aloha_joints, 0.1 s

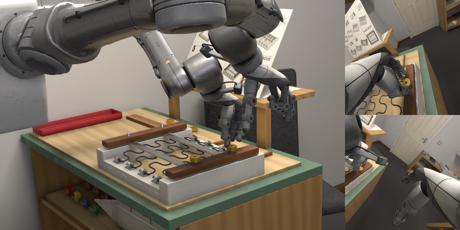R joints 54 103 -60 122 -108 48 -133, 505 -396 235, 0 0 -100, 100 -1 0, 104, tips 9 -10 133, 26 112 135, 7 113 135, -11 43 72. L joints 98 2 -101 88 65 -86 137, 581 -195 130, 1 -1 -100, -91 -42 0, 33, tips 15 -26 134, 26 -75 135, 7 -76 135, -11 -44 70. Torso joints 751. Base. Camera -353 -1279 592, 55 79 -26, 81 -58 -5
[1.705, 0.043, -1.754, 1.541, 1.131, -1.499, 2.388, 0.32, 0.015, -0.026, 0.134, 0.026, -0.075, 0.135, 0.007, -0.076, 0.135, -0.011, -0.044, 0.070, 0.947, 1.792, -1.042, 2.122, -1.882, 0.841, -2.323, 1.00, 0.009, -0.010, 0.133, 0.026, 0.112, 0.135, 0.007, 0.113, 0.135, -0.011, 0.043, 0.072, 0.751, 0.000, 0.000, 0.000]

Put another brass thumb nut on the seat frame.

[1.735, 0.057, -1.743, 1.559, 1.160, -1.504, 2.385, 0.31, 0.014, -0.026, 0.134, 0.026, -0.076, 0.135, 0.007, -0.075, 0.135, -0.011, -0.044, 0.071, 0.945, 1.791, -1.043, 2.122, -1.885, 0.839, -2.321, 1.00, 0.009, -0.010, 0.133, 0.026, 0.112, 0.135, 0.007, 0.113, 0.135, -0.011, 0.043, 0.072, 0.752, 0.000, 0.000, 0.000]
